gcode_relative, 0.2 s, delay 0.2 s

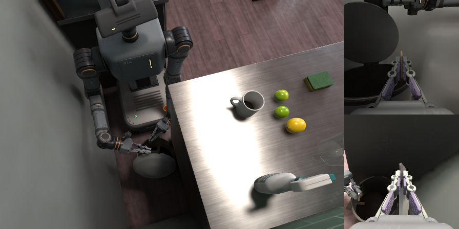R 472 -70 592, 42 84 -35, 85 -23 47, 4. L 373 -41 396, 59 -73 34, -79 -61 5, 3. Camera 664 8 1723, -30 9 -95, 27 96 0

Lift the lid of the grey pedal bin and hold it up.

T1 G91 G1 X0.0 Y0.0 Z0.0 A0.0 B0.0 C0.0 S0.4
T2 G91 G1 X0.3 Y-0.1 Z-1.3 A0.0 B0.0 C0.0 S0.0
